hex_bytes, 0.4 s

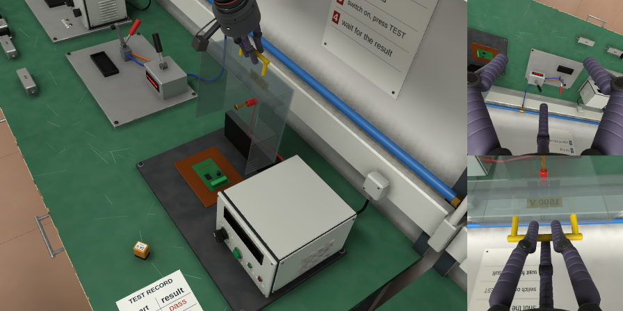R 69 518 783, 35 91 23, -86 21 47, 21. L -471 332 831, 0 100 0, -98 0 19, 102. Camera 861, 4 73 68, 100 -5 0

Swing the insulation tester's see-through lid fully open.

7FF7F58087FB806801AAB7EE7F0805800800800000
